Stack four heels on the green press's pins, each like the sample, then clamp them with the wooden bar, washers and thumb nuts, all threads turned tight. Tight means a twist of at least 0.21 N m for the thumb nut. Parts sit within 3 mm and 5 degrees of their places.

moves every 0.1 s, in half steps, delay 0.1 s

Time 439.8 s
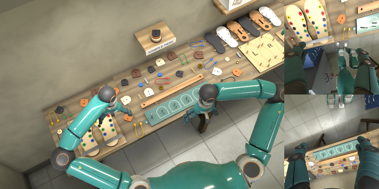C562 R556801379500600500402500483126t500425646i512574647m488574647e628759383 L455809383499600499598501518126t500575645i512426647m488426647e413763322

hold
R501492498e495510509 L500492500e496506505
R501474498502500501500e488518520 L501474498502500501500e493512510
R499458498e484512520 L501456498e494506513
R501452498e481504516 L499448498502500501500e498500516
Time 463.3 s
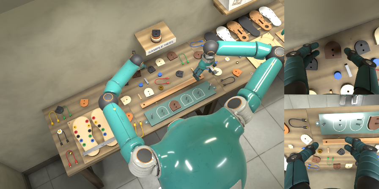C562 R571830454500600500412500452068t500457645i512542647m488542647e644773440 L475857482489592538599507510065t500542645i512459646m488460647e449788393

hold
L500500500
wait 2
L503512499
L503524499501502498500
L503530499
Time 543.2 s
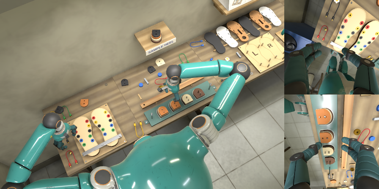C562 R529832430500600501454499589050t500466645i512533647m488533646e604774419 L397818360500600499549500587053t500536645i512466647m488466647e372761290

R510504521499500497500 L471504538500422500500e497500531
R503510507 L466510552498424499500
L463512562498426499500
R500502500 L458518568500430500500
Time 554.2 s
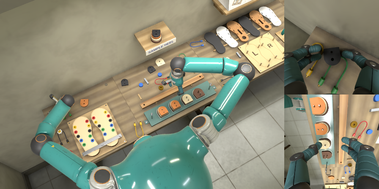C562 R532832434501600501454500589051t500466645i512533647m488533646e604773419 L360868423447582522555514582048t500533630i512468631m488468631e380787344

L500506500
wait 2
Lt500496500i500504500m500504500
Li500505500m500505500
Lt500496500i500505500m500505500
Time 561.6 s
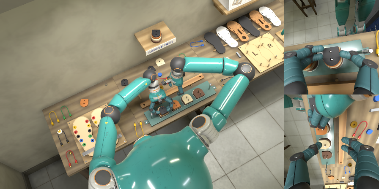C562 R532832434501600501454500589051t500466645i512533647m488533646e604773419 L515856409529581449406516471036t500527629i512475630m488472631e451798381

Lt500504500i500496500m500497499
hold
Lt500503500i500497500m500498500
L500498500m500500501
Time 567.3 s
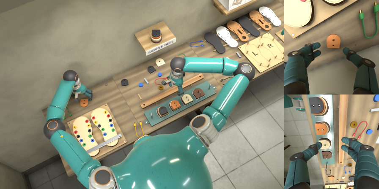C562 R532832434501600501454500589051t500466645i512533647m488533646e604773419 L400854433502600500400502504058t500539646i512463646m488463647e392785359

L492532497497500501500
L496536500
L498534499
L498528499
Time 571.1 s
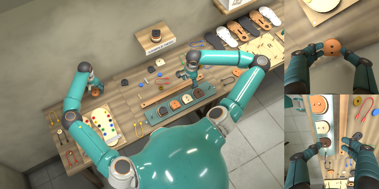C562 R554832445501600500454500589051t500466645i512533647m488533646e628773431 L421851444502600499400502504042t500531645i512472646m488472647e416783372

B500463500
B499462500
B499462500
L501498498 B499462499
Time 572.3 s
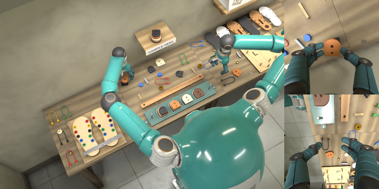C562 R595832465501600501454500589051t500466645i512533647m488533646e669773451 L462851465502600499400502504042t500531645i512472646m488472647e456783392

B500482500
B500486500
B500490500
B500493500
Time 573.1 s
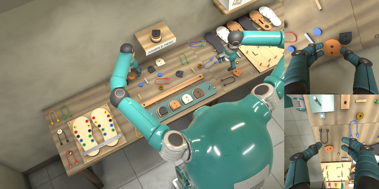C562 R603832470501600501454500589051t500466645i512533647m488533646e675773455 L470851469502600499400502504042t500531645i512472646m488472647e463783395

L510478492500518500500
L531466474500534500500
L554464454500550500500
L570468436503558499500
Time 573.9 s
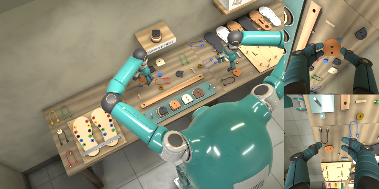C562 R603832469501600500454500589051t500466645i512533647m488533646e675773455 L493841450501600500424501565042t500531645i512472646m488472647e454775385

L589494439498564499500
L591494444500566500500
L593496448500568500500e520492525
L590498453500570500500
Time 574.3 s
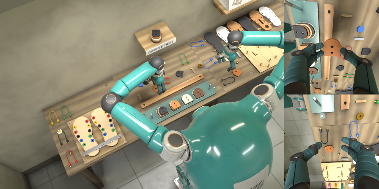C562 R603832469501600501454500589051t500466645i512533647m488533646e675773455 L512839437501600500464501593042t500531645i512472646m488472647e457774388

L588500459500572500500
L584502469500572500500
L582504476499574502500
L576506485499576502500
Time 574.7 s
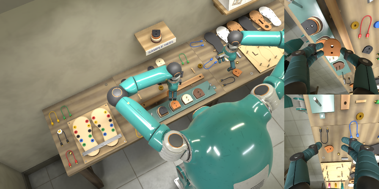C562 R603832469501600501454500589051t500466645i512533647m488533646e675773455 L531839428500600500518500598042t500531645i512472646m488472647e466775397

L571508493500578500500
L560516503500580500500
L550524511499578502500e548510533
L535530513499566502500
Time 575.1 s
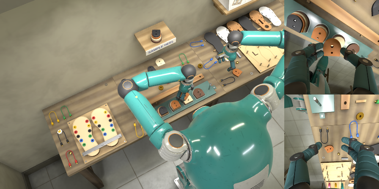C562 R603832469501600501454500589051t500466645i512533647m488533646e675773455 L546842427499600499571501571042t500531645i512472646m488472647e477778406

L519532512500550500500
L507528507500530500500
L502518504500514500500
hold
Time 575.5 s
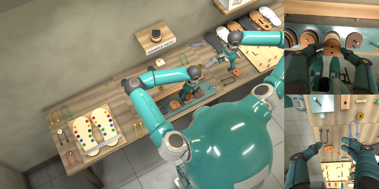C562 R603832469501600501454500589051t500466645i512533647m488533646e675773455 L550848430498600500590502544042t500531645i512472646m488472647e480781408

hold
hold
L498500499
hold
hold
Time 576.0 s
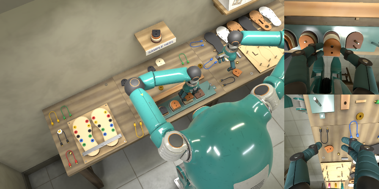C562 R603832469501600501454500589051t500466645i512533647m488533646e675773455 L550849430498600500590502544042t500531645i512472646m488472647e480781408

hold
L498506499
L497512501501498498500
L497514501
L497512501
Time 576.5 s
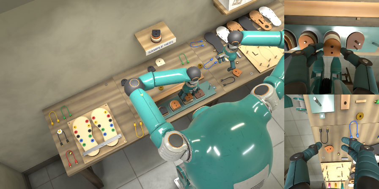C562 R603832469501600501454500589051t500466645i512533647m488533646e675773455 L549851430499600500589501545042t500531645i512472646m488472647e479782408

L500508500
L502506501
L500506500
L500508500
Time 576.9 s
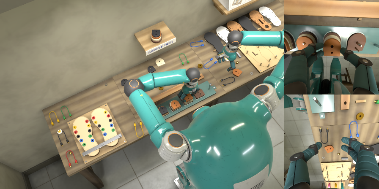C562 R603832469501600501454500589051t500466645i512533647m488533646e675773455 L549852430499600500589501545042t500531645i512472646m488472647e479783408

L500510500
L500514500
L500514500
L500510500t500493499i500507499m500507499
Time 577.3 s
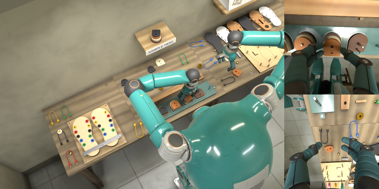C562 R603832470501600501454500589051t500466645i512533647m488533646e675773455 L549855430499600500589501545042t500531645i512472646m488472647e479785408

L500506500t500498500i500502500m500502500
L500506500t500501500i500499500m500499500
Lt500502500i500498500m500498500
Lt500503500i500496500m500496500
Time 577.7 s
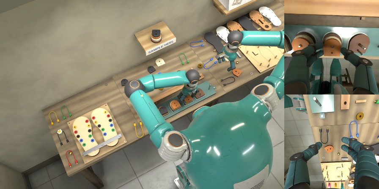C562 R603832469501600501454500589051t500466645i512533647m488533646e675773455 L549856430499600500589501545045t500533646i512471647m488471647e479786408

hold
Li500497500m500497500
L500498500m500497500
L500488500
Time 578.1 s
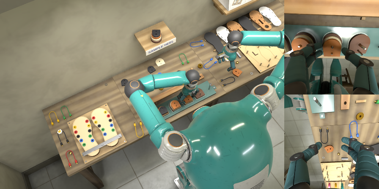C562 R603832469501600501454500589051t500466645i512533647m488533646e675773455 L549856430499600500589501545050t500535646i512467647m488468647e479786408

L498476503t500503500i500496500m500495500
L489460524502502501500t500505500i500495500m500495500
L479452551503506502500t500504500i500495500
L468470579510508506500
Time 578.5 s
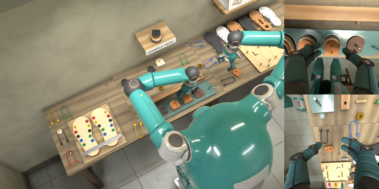C562 R603832469501600501454500589051t500466645i512533647m488533646e675773455 L547849435498600501590501543058t500539646i512463647m488463647e479781407

L458496599520508510500
L451510606523508512500m500499500
L445512607526508512500
L444512606527508513500
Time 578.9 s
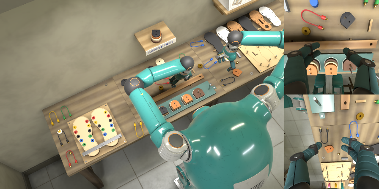C562 R603832470501600501454500589051t500466645i512533647m488533646e675773455 L536849458491598517593502537060t500539646i512462647m488462647e480780408

L443512604526508515500e508500505
L443512604526506515500e510500506
L440510604526506515500
L440510601526508515500
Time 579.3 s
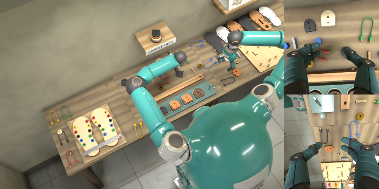C562 R603832469501600501454500589051t500466645i512533647m488533646e675774455 L523852482482592536594506533060t500539646i512462647m488462647e482781409

L441514595526508515500
L452522574520506513500
L466526549513504509500
L483522527508504505500
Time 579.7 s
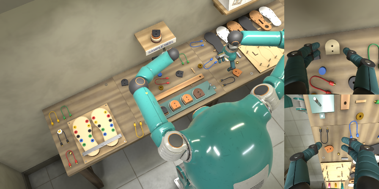C562 R603832470501600501454500589051t500466645i512533647m488533646e675774455 L513855498476584549595510530060t500539646i512462647m488462647e485785411

L495516508
L500508500
hold
hold
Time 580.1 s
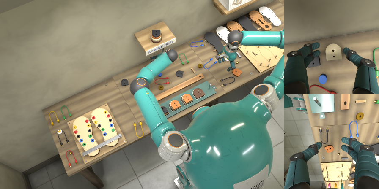C562 R603832470501600501454500589051t500466645i512533647m488533646e675774455 L512858500475583551595510529060t500539646i512462647m488462647e485787411

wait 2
L503510502500502500500
L506522502
L504528500501502498500
L502528501
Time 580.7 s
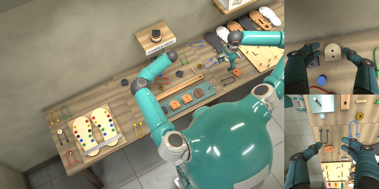C562 R603832469501600501454500589051t500466645i512533647m488533646e675774455 L513861500476583551595510528060t500539646i512462647m488462647e486789411

L500522500
L501514498t500496500i500504500m500504500
L501508498t500495500i500505500m500505500
Lt500495500i500505500m500505500
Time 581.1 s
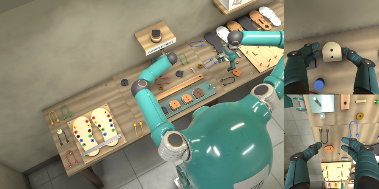C562 R603832469501600501454500589051t500466645i512533647m488533646e675773455 L513864500477582552596509528058t500538646i512463647m488463647e487791411

Lt500495500i500505500m500505500
Lt500495500i500505500m500505500
L497504501499500502500t500495500
Lt500497499i500502499m500502499
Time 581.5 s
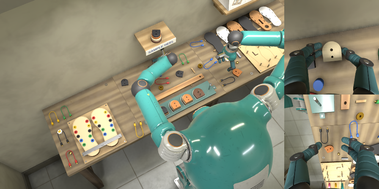C562 R603832469501600501454500589051t500466645i512533647m488533646e675774455 L513864500477582552596509528049t500534646i512469647m488468647e487791411

Lt500495499i500503499m500505499
hold
L498498499t500494499i500502500m500506499
L498490499i500502500
L497482501
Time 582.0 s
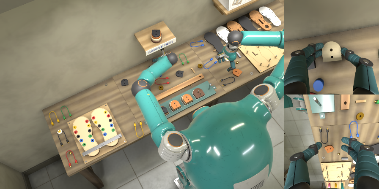C562 R603832469501600500454500589051t500466645i512533647m488533646e675774455 L513864500477582552596510528045t500532645i512472646m488468647e486791411

L500480500m500507499
L500486500
L500492500
L500496500
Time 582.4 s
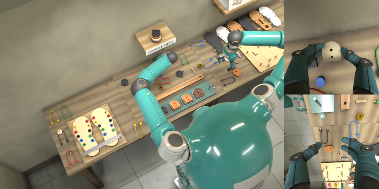C562 R603832469501600501454500589051t500466645i512533647m488533646e675774455 L513861500477582552596510528045t500532645i512473646m488468647e486789411

hold
hold
L501488498
L508478491
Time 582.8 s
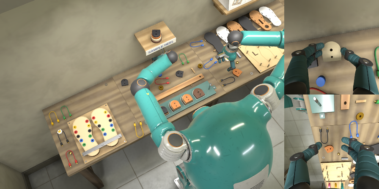C562 R603832469501600501454500589051t500466645i512533647m488533646e675774455 L513860500477582552596510528045t500532645i512473646m488468647e486788411

L534472462
L561472430
L582478410500498500500
L590490401498496499500
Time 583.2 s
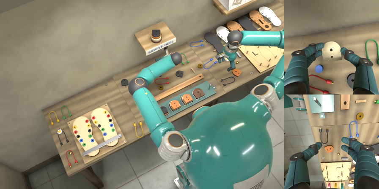C562 R603832470501600501454500589051t500466645i512533647m488533646e675773455 L522854489477582552596510528045t500532645i512473646m488468647e483783410

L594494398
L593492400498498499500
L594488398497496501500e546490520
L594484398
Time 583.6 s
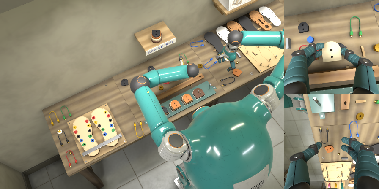C562 R603832470501600500454500589051t500466645i512533647m488533646e675774455 L542852467476583551595509530045t500532645i512473646m488468647e490782413

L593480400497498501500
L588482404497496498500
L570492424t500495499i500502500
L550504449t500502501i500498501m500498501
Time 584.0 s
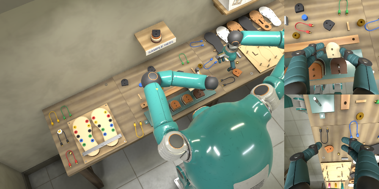C562 R603832469501600501454500589051t500466645i512533647m488533646e675774455 L562848446476583549594509532038t500528645i512473646m488473646e504782417

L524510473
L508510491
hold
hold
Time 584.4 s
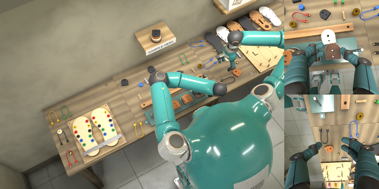C562 R603832469501600501454500589051t500466645i512533647m488533646e675774455 L566850440475584549594509532041t500530645i512472647m488471647e508784418

L500498500i500499500
L501492503t500509500i500491500m500491500
L495488511497496498500i500490500m500490500
L477496535492492495500t500508500
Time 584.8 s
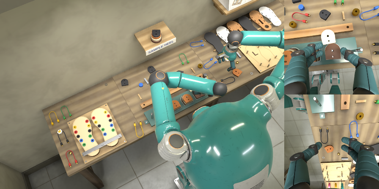C562 R603832469501600501454500589051t500466645i512533647m488533646e675774455 L566848441475584548594509533053t500536646i512466647m488466647e507783418

L462506556488490492500
L459516552490492494500
L467520536495494497500
L482518517
